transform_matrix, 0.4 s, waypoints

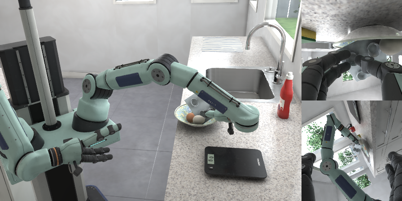R 470 67 151, 9 99 -9, -51 -3 -86, 152, tips 0 -92 177, 15 91 179, -15 90 178. L 459 600 87, -87 35 -36, -36 -93 -5, 7, tips 0 17 175, 15 -11 174, -15 -13 176. Camera 1280 -303 749, -74 50 -45, 58 81 -4
right matrix: 0.858 -0.505 0.087 0.470 -0.120 -0.033 0.992 0.067 -0.499 -0.862 -0.089 0.151; gripper: 0.152; thumb: 0.000 -0.092 0.177; index: 0.015 0.091 0.179; middle: -0.015 0.090 0.178
left matrix: 0.353 -0.356 -0.865 0.459 -0.083 -0.933 0.350 0.600 -0.932 -0.052 -0.359 0.087; gripper: 0.007; thumb: 0.000 0.017 0.175; index: 0.015 -0.011 0.174; middle: -0.015 -0.013 0.176

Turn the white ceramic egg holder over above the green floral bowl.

right matrix: 0.856 -0.510 0.088 0.470 -0.115 -0.021 0.993 0.067 -0.505 -0.860 -0.077 0.151; index: 0.015 0.091 0.178
left matrix: 0.379 -0.354 -0.855 0.449 -0.001 -0.924 0.382 0.611 -0.926 -0.144 -0.350 0.086; gripper: 0.000; thumb: 0.000 -0.004 0.164; index: 0.015 0.000 0.169; middle: -0.015 0.004 0.168
